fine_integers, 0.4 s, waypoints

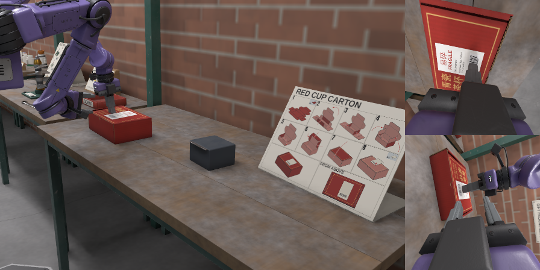R 387 -14 164, 86 48 -19, 21 0 98, 50. L 505 46 109, 14 -1 -99, -99 3 -14, 0. Base. Camera -185 -1387 509, 60 74 -31, 78 -63 2
38726,-1379,16370,11342,17082,15075,5017,50470,4557,10868,-21181,21834,-1550,0,0,0,0

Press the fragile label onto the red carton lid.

38638,-1335,16414,11332,17046,15080,5017,49409,12753,15454,-21910,20811,-2024,4957,-6,-1,3
